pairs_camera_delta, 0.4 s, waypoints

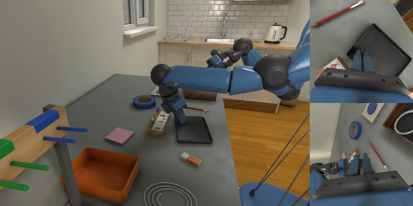R 194 -101 820, -76 59 27, 55 38 75, 14. L 107 66 747, 38 71 59, 48 39 -79, 9. Camera 409, 0 -90 -44

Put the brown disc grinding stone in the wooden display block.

R: position x=+0 y=+0 z=+0 | L: position x=-2 y=-8 z=-6 rotation rx=+0.0 ry=-0.1 rz=+0.2 grip=-1
